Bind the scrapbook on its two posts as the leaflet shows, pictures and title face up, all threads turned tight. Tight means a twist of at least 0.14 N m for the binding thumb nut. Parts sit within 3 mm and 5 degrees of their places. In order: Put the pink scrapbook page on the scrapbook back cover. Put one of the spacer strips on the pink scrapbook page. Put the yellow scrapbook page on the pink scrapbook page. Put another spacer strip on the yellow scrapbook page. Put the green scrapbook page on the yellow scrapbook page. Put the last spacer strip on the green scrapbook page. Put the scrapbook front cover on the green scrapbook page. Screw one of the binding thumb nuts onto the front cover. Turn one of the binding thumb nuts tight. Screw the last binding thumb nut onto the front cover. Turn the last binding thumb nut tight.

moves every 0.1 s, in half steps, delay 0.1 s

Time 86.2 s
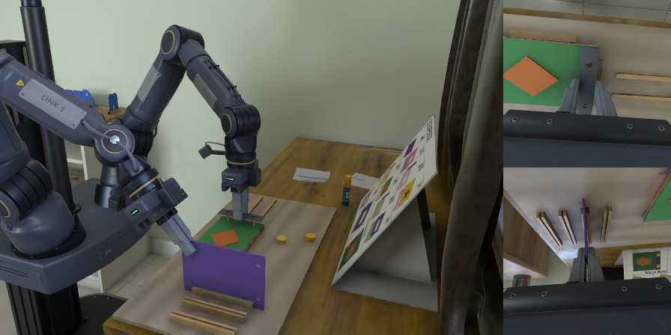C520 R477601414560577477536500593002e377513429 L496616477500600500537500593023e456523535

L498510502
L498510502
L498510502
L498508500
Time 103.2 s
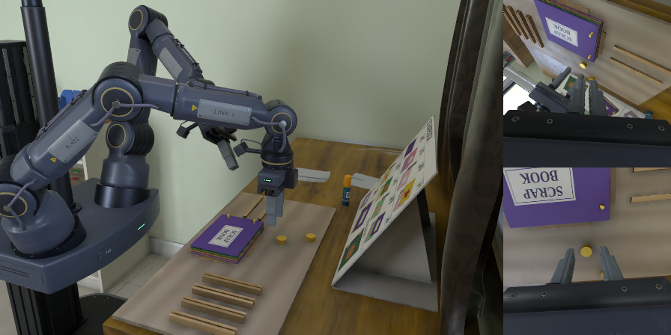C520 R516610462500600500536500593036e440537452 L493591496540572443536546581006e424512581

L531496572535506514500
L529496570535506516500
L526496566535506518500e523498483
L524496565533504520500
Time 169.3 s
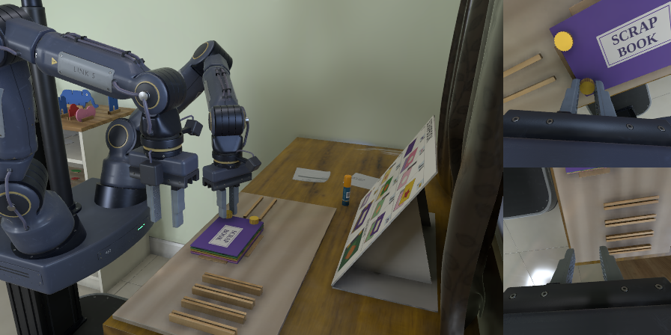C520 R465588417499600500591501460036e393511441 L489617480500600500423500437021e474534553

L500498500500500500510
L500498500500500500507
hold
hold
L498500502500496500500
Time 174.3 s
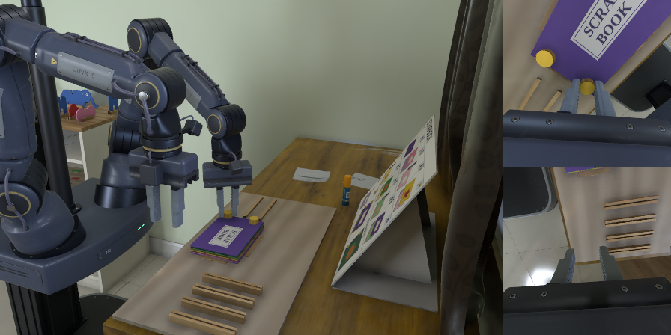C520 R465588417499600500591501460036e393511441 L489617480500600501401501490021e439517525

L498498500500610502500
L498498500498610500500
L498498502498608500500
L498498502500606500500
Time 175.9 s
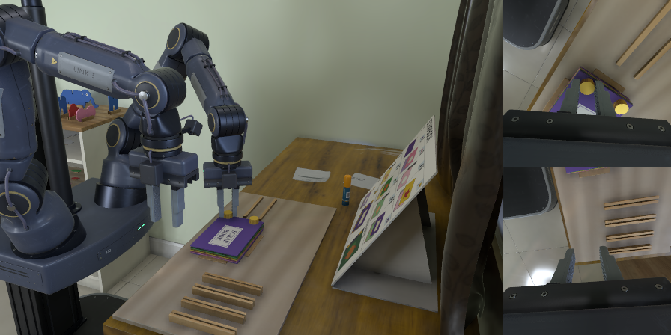C520 R465588417499600500591501460036e393511441 L489617480500600500600500506021e459523543

L500500500498608500500
L498500500498606500500
L498498500500608500500
L498498500500608500500
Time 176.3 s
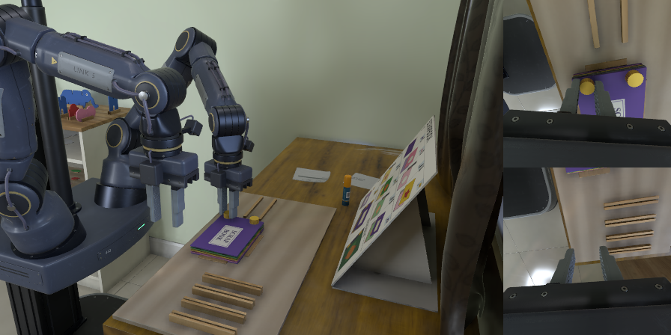C520 R465588417499600500591501460036e393511441 L489617480500600500574500433021e464526547

L498498500500610500500
L498500500498608500500
L498500500498608500500
L498498500500608500500
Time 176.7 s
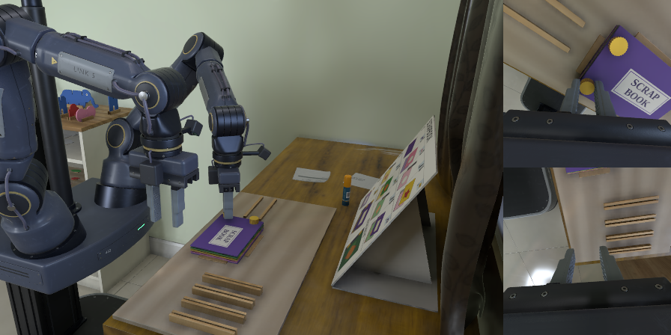C520 R465588417499600500591501460036e393511441 L489617480500600500503500400021e468529550

L498498500500610500500
L498498500500606500500e525526514
L498500502498572500500
L498500502498530500500
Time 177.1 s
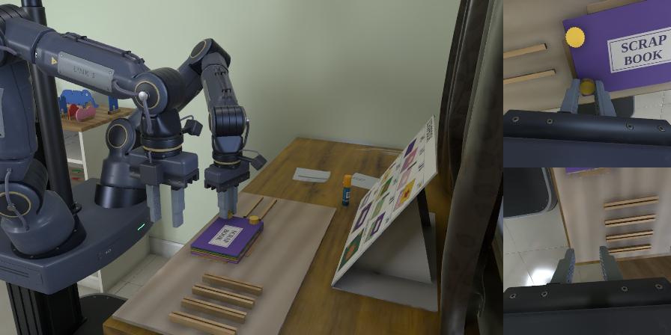C520 R465588417499600500591501460036e393511441 L489617480500600501431500427021e473534553

hold
L498498500
L498498500500500500510
L500498500500500500507
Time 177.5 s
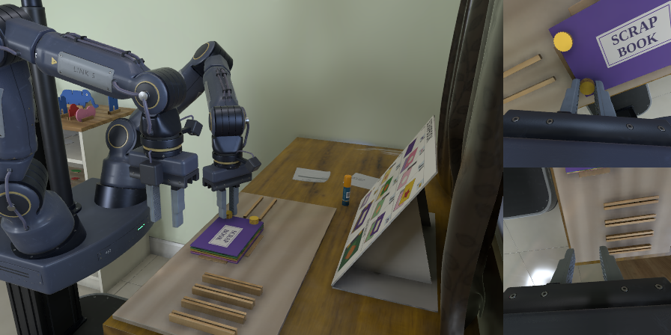C520 R465588417499600500591501460036e393511441 L489617480500600500422500437021e474535553

hold
hold
L498500502500496500500
L498500502500464500500
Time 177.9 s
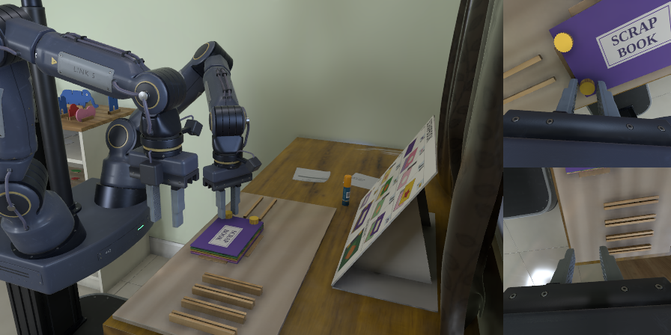C520 R465588417499600500591501460036e393511441 L489617480500600500422500437028e474535553

L498498500500422500500
L498498500500396500500
L498498500500392500500
L498498502500392500500
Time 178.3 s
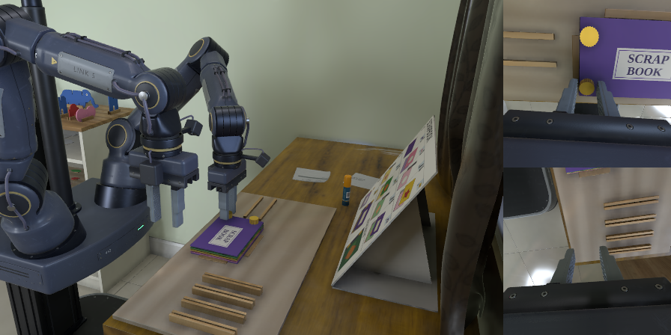C520 R465588417499600500591501460036e393511441 L489617480500600500469500405028e471532552

L498498502500392500500
L500498502500392500500
L500498500500392500500
L498498500500390500500
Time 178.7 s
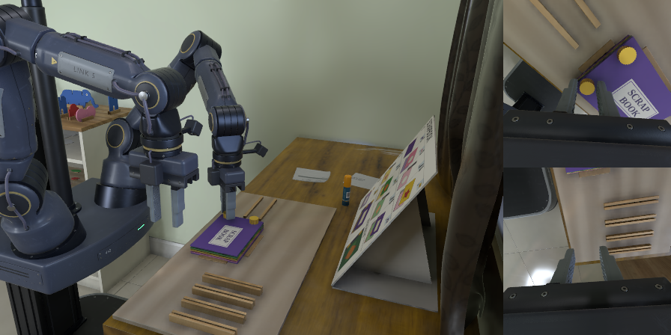C520 R465588417499600500591501460036e393511441 L489617480500600500547500412028e466528549

L498498500500394500500
L498500500500394500500
L498500502500390500500
L498498502500392500500
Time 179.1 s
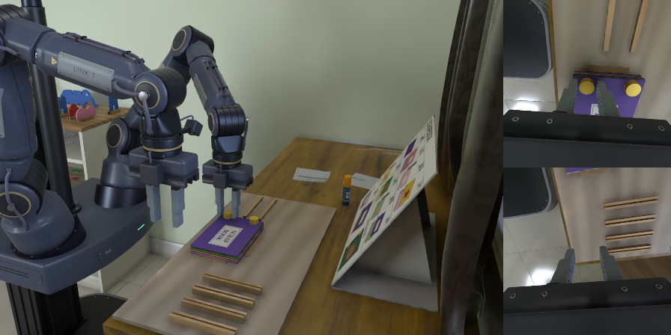C520 R465588417499600500591501460036e393511441 L489617480500600500596500472028e462524545

L500498502500394500500
L500498500500390500500
L498498500500390500500
L498498502500394500500
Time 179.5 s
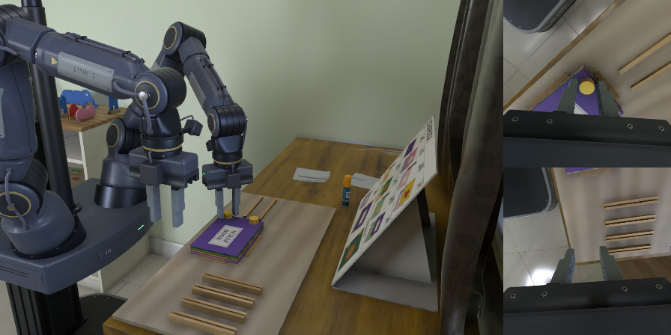C520 R465588417499600500591501460036e393511441 L489617480500600500587500549028e457521542

L498498502500394500500
L498498502500394500500
L500500500500394500500
L500500500498392500500
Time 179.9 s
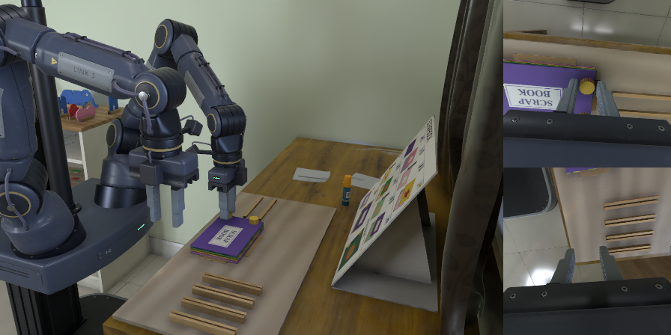C520 R465588417499600500591501460036e393511441 L489617480500600500526500597028e452519538

L498498500498394500500
L498498502500390500500
L498500502500390500500
L498500502500392500500e483498481
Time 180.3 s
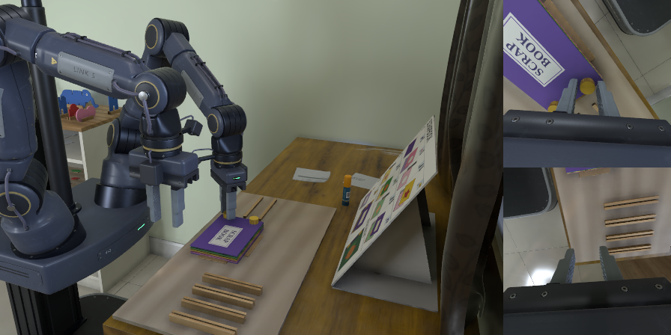C520 R465588417499600500591501460036e393511441 L489617480500600500449500586028e447518533

L498498502500392500500
L500498500500392500500
L498498500500394500500
L498498502500394500500
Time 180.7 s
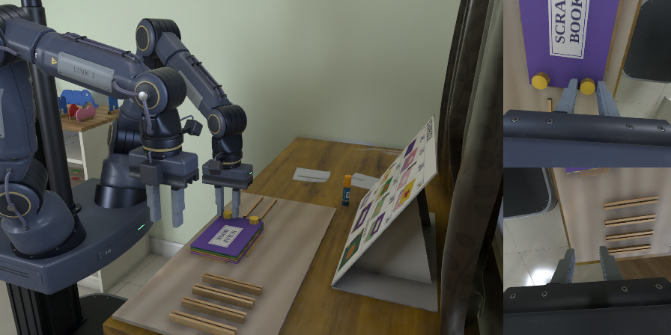C520 R465588417499600500591501460036e393511441 L489617480500600500403500523028e442517529

L498500502500396500500
L500500502500430500500
L500498502500472498500
L500498502500494498500
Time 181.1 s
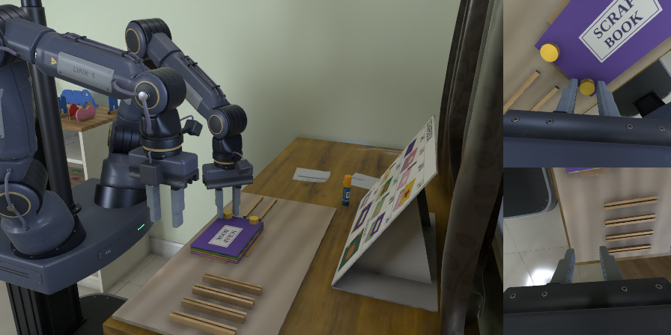C520 R465588417499600500591501460036e393511441 L489617480500600500407500463028e438517523

hold
L498500500500500500484
hold
hold
hold
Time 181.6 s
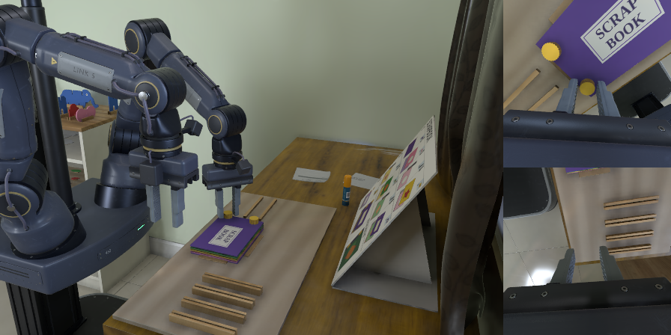C520 R465588417499600500591501460036e393511441 L489617480500600500407500462025e437517523

hold
hold
L498498502500504500500
L498498502500536500500
L498498502500578500500
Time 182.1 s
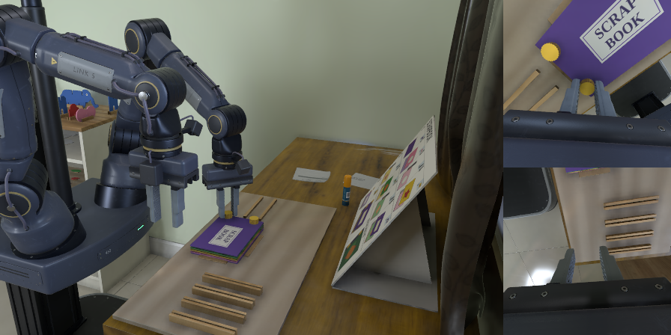C520 R465588417499600500591501460036e393511441 L489617480500600500406500466021e437517523

L500498502500602500500
L500498502500606500500
L500498502500608500500
L498498502500608500500
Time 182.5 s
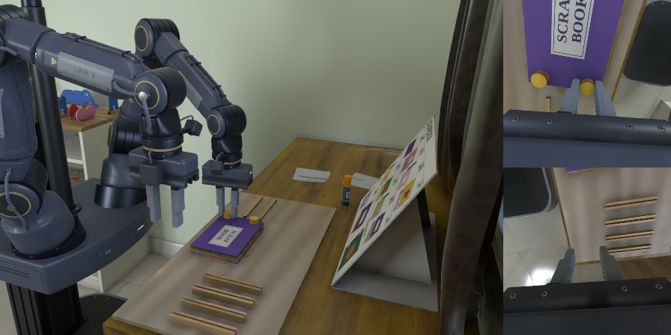C520 R465588417499600500591501460036e393511441 L489617480500600500408500538021e442517528

L498498502500608500500
L498498500500610500500
L498498500500606500500
L498498500500606502500
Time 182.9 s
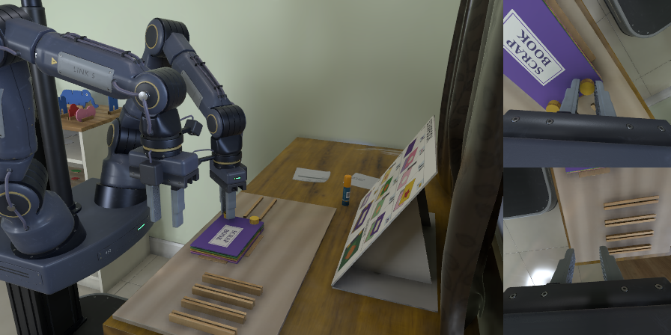C520 R465588417499600500591501460036e393511441 L489617480501600500462500593021e447518533

L500498500500610502500
L500498500500608500500
L498498500500606500500
L498498500500608500500
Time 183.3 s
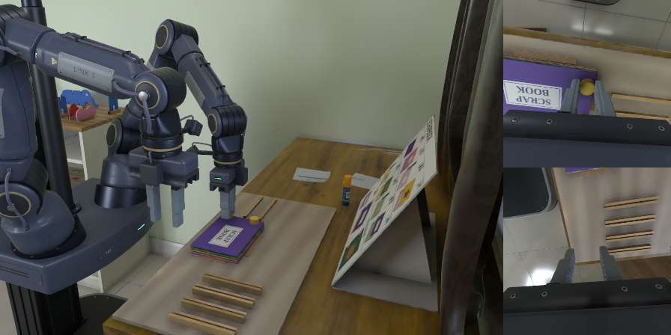C520 R465588417499600500591501460036e393511441 L489617480500600500540500591021e452519538

L498500500500606500500
L498500500500608500500
L498498500498610500500
L498498500498610500500
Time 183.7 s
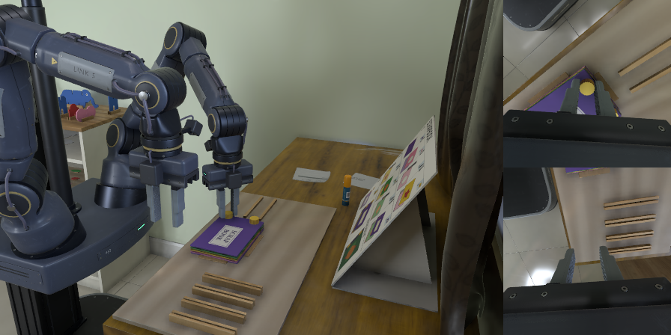C520 R465588417499600500591501460036e393511441 L489617480500600500593500536021e457522542

L498498500500610500500
L498500500500610500500
L498500500500608500500
L498498500500606500500
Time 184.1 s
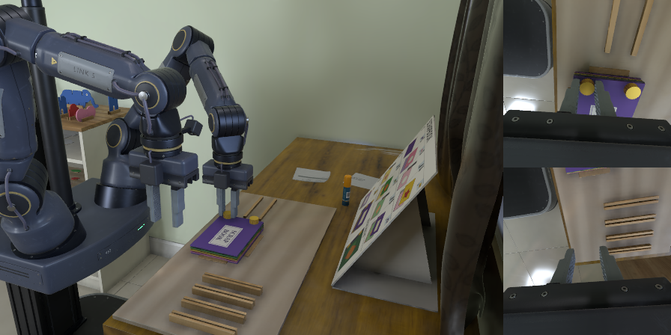C520 R465588417499600500591501460036e393511441 L489617480500600500591500458021e462524545

L498498500500610500500
L498500500498610500500
L498500500498608500500
L498498500500608500500
